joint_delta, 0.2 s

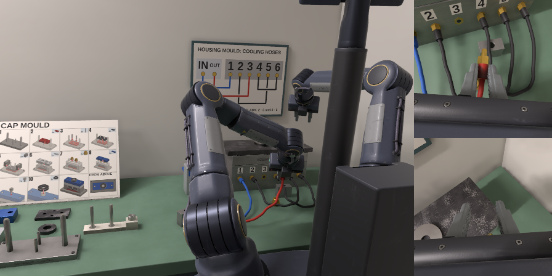R joints -3 23 6 75 120 -57 59, 629 -335 290, 58 -41 -71, -57 -82 0, 38. L joints -22 54 42 99 83 -56 88, 464 -174 113, 62 -27 -73, -40 -92 0, 15. Torso joints 528. Base. Camera -525 389 526, 93 -26 -25, -26 -97 4

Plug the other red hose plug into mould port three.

L485549472416494459530486 B500500500
